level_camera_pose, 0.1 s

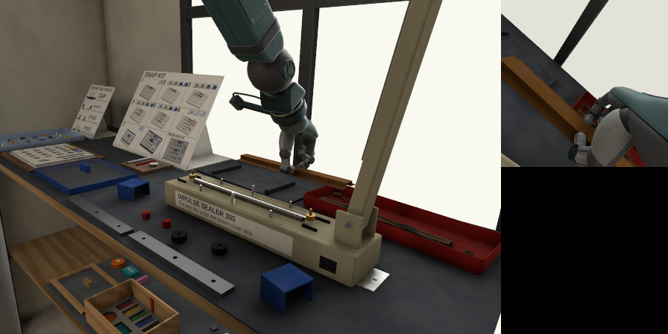R 100 217 694, 0 100 2, 69 -1 72, 8, tips 19 31 107, 18 62 108, 6 45 63. Base. Camera 310, 1 28 96, 100 -3 0
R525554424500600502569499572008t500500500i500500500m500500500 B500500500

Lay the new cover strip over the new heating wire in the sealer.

R517554419499600501568500573000t499504498i501494497
